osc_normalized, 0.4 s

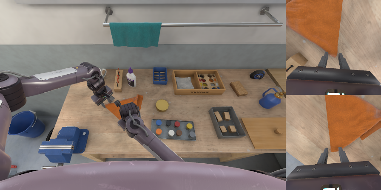R 395 80 41, 11 9 -99, 74 -67 2, 34. L 529 228 40, 2 -1 -100, -74 67 -2, 34. Base. Head 0 56. Camera 127 3 739, 56 0 -83, 0 -100 0

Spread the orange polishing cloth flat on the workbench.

[0.000, -0.002, -0.027, 0.000, 0.000, 0.000, 0.38, 0.001, -0.002, -0.022, 0.000, 0.000, 0.000, 0.47, 0.000, 0.000, 0.000, 0.000, 0.000]
